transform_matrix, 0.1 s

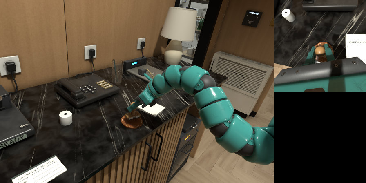R 661 15 79, 57 20 -80, 33 -94 0, 29. Camera 249 508 506, 55 -68 -48, -73 -67 12
matrix: 0.756 0.328 0.566 0.661 0.262 -0.945 0.198 0.015 0.599 -0.002 -0.800 0.079; gripper: 0.029

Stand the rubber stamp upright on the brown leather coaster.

matrix: 0.756 0.328 0.566 0.661 0.262 -0.945 0.198 0.015 0.600 -0.002 -0.800 0.071; gripper: 0.021
